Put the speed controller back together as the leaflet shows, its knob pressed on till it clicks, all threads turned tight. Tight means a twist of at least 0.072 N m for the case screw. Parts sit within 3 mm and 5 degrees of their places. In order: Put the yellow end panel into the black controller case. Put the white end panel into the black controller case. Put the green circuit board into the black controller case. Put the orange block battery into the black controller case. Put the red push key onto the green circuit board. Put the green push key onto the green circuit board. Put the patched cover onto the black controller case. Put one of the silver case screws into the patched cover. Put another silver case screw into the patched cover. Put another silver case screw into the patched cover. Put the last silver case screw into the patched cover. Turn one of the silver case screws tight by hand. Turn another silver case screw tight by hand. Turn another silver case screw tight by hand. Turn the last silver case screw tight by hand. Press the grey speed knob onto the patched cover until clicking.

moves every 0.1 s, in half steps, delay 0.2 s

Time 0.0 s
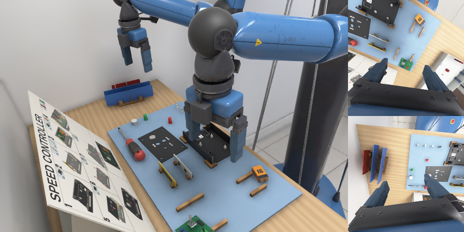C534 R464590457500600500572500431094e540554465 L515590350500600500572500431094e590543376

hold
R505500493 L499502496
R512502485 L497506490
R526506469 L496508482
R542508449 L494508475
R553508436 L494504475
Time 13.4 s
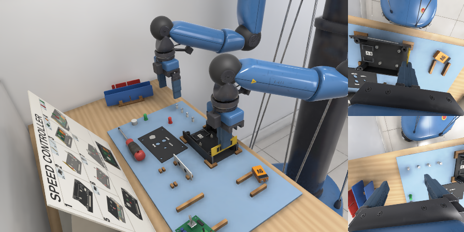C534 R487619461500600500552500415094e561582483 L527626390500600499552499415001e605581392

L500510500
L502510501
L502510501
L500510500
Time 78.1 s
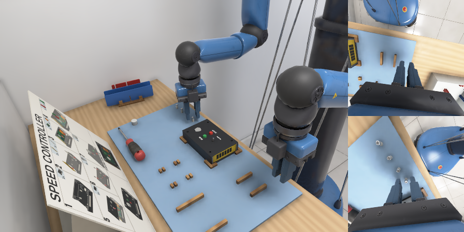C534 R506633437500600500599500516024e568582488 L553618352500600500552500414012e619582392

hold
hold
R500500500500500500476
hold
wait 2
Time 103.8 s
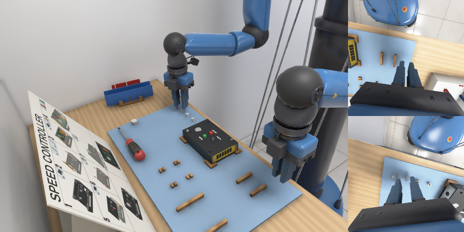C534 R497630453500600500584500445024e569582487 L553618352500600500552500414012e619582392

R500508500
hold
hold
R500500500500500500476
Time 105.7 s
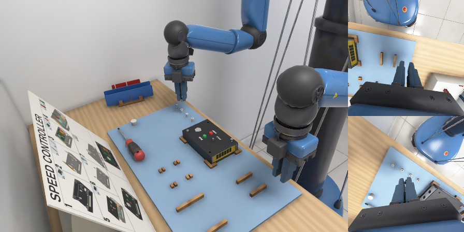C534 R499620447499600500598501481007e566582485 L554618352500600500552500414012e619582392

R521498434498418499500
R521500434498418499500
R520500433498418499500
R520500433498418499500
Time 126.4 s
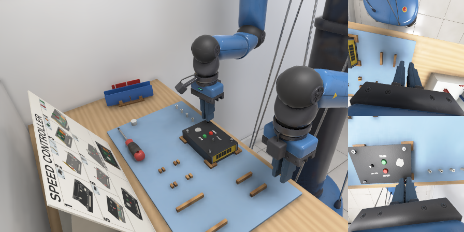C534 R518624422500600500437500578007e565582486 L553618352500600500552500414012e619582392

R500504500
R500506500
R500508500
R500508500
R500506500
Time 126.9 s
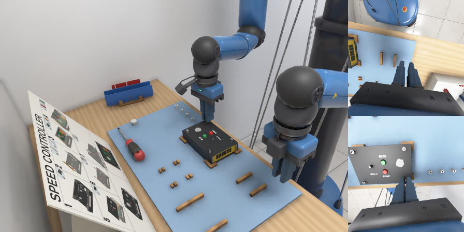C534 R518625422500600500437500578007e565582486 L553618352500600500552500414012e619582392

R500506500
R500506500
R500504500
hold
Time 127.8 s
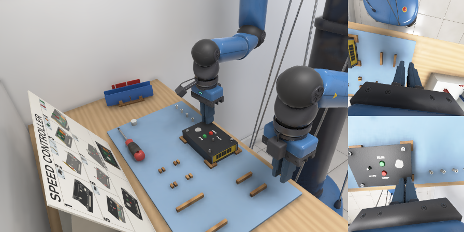C534 R518627422500600500442500582007e565582486 L553618352500600500552500414012e619582392

R500502500500606500500
R500502500500610500500
R500502500500610500500
R500502500500610500500
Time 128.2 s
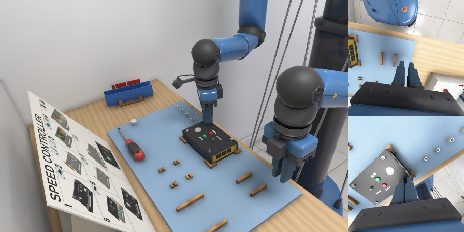C534 R518627422500600500494500600007e565582486 L553618352500600500552500414012e619582392

R500502500500610500500
R501502498500608500500
R501502498500610500500
R501502498498610499500
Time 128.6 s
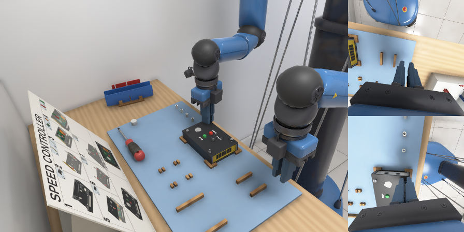C534 R518627422500600500577500564007e565582486 L553618352500600500552500414012e619582392

R500502500498608499500
R500502500500610500500
R500502500500610500500
R500502500500610500500
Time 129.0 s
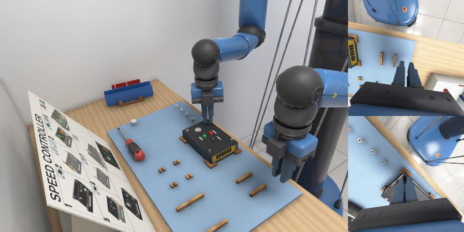C534 R518627422500600500599500486007e565582486 L553618352500600500552500414012e619582392

R500502500500610500500
R500502500500608500500
R500502500500610500500
R500502500500610500500
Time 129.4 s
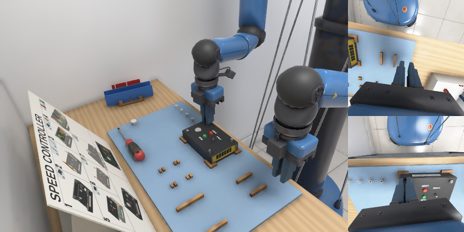C534 R518627422500600500556500417007e565582486 L553618352500600500552500414012e619582392

R500502500500610500500
R500502500500610500500
R500502500500610500500
R500502500500610500500
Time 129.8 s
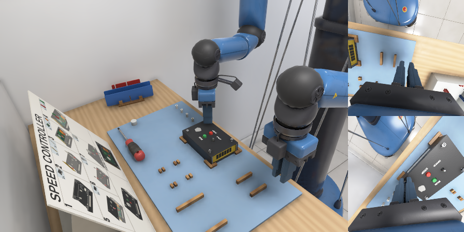C534 R518627422500600500477500403007e565582486 L553618352500600500552500414012e619582392

R500502500500608500500
R500502500500608500500
R500502500500610500500
R500502500500606500500
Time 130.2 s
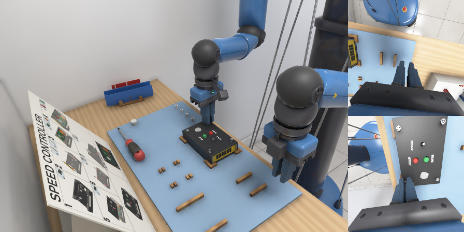C534 R518627422500600500413500451007e565582486 L553618352500600500552500414012e619582392

R500502500500584500500
R500502500500556500500
R500502500500530500500
hold
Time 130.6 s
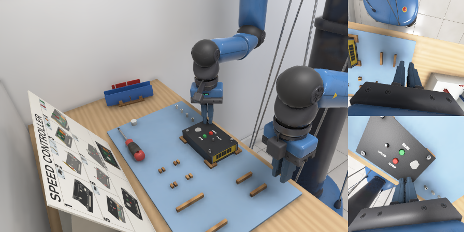C534 R518627422500600500402500517007e565582486 L553618352500600500552500414012e619582392

hold
R500500500500500500510
R500500500500500500508
hold
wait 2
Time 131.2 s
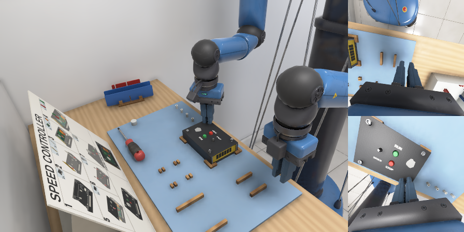C534 R518627422500600500407500536007e565582486 L553618352500600500552500414012e619582392

hold
R500500500500496500500
R500500500500472500500
R500500500500444500500
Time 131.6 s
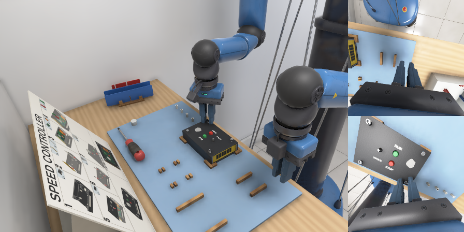C534 R518627422500600500407500536015e565582486 L553618352500600500552500414012e619582392

R500500500500418500500
R500500500500400500500
R500500500500392500500
R500500500500392500500
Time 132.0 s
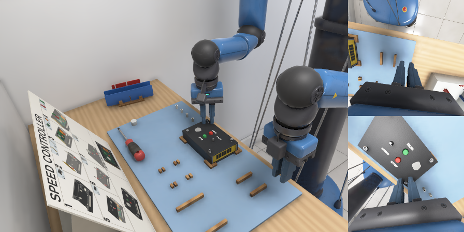C534 R518627422500600500400500497015e565582486 L553618352500600500552500414012e619582392

R500500500500392500500
R500498500500392500500
R502498501500392500500
R502500501500392500500
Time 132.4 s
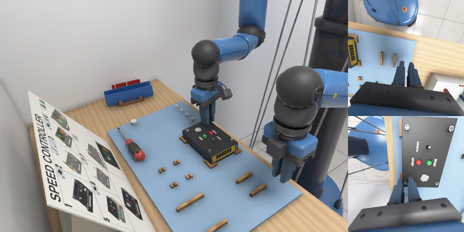C534 R518627422500600500435500424015e565582486 L553618352500600500552500414012e619582392

R500500500500392500500
R500500500500392500500
R500500500500392500500
R500500500500392500500
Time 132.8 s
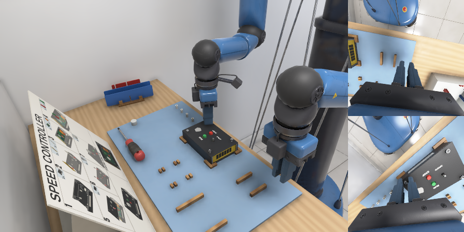C534 R518627422500600500512500401015e565582486 L553618352500600500552500414012e619582392

R500500500500392500500
R500500500500392500500
R500498500500392500500
R500498500500392500500
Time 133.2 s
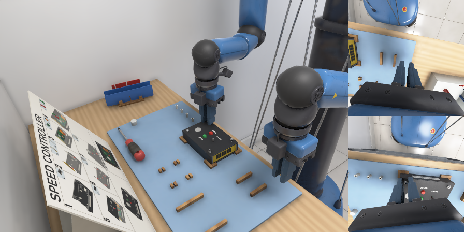C534 R518627422500600500581500442015e565582486 L553618352500600500552500414012e619582392

R500500500500392500500
R500500500500392500500
R500500500500392500500
R500500500499392502500
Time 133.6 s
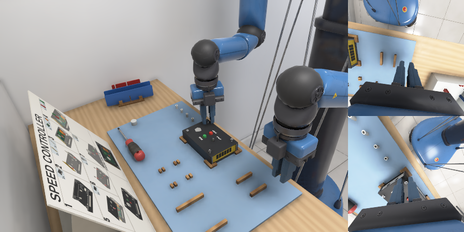C534 R518627422500600500598500521015e565582486 L553618352500600500552500414012e619582392

R500500500499392502500
R502500501500392500500
R500498500500392500500
R500498500500396500500
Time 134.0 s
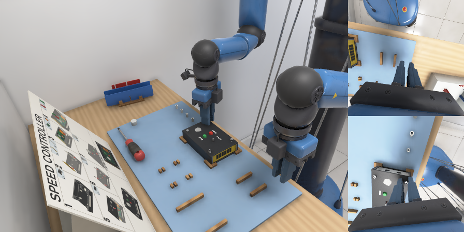C534 R518627422500600499550500586015e565582486 L553618352500600500552500414012e619582392

R499500502500410500500
R500500500500430500500
R500500500500460500500
hold
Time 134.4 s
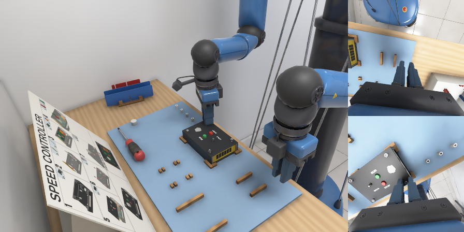C534 R518627422501600500476500597015e565582486 L553618352500600500552500414012e619582392

hold
hold
R500500500499500502491
hold
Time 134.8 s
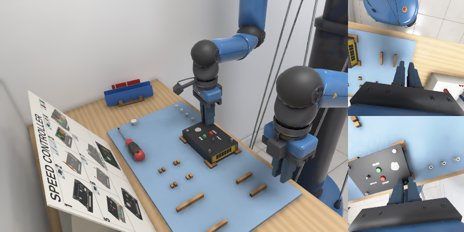C534 R518627422501600500459500591015e565582486 L553618352500600500552500414012e619582392

hold
hold
hold
hold
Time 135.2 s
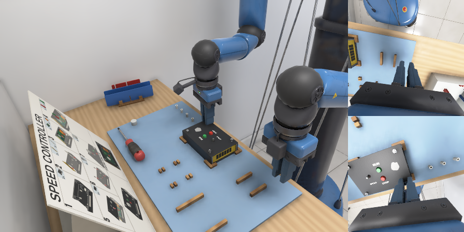C534 R518627422500600500459500591008e565582486 L553618352500600500552500414012e619582392

R500498500501516498500
R500498500501544498497
R500500500500570500500
R500500500499592502500
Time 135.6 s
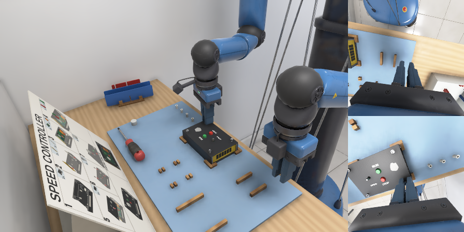C534 R518627422501600500468500595008e565582486 L553618352500600500552500414012e619582392

R500498500500604500500
R500498500500608500500
R500500500500608500500
R500500500500608500500
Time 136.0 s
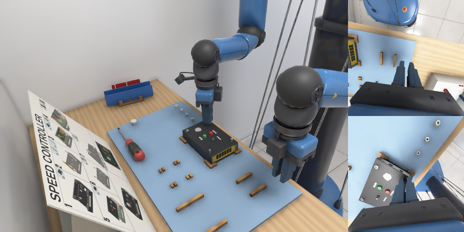C534 R518627422500600500538500592007e565582486 L553618352500600500552500414012e619582392

R500498500500608500500
R501498498500608500500
R501498498500608500500
R500498500500608500500
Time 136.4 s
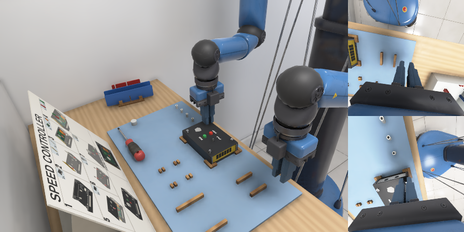C534 R518627422500600500594500534007e565582486 L553618352500600500552500414012e619582392

R500500500500608500500
R500500500500608500500
R500498500500608500500
R500498500500608500500
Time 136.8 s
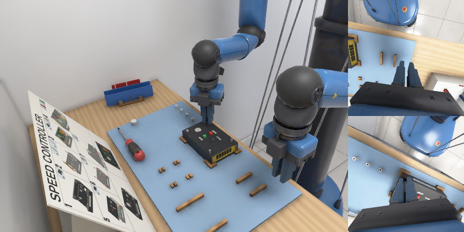C534 R518627422500600500593500463007e565582486 L553618352500600500552500414012e619582392

R500498500500608500500
R500498500500608500500
R500498500500608500500
R500498500499608502500
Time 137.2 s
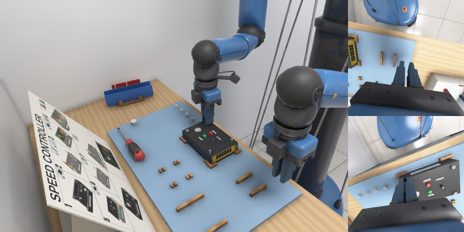C534 R518627422500600501526501403007e565582486 L553618352500600500552500414012e619582392

R500500500499608502500
R502500501500608500500
R502498501500608500500
R499498502500608500500
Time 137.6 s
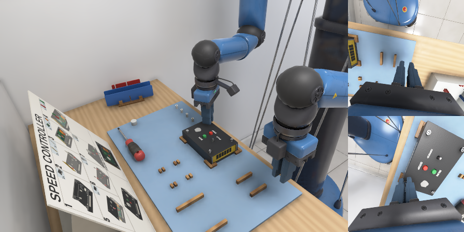C534 R518628422500600500446500416007e565582486 L553618352500600500552500414012e619582392

R499498502500610500500
R500498500500608500500
R500498500500598500500
R500498500499582502500
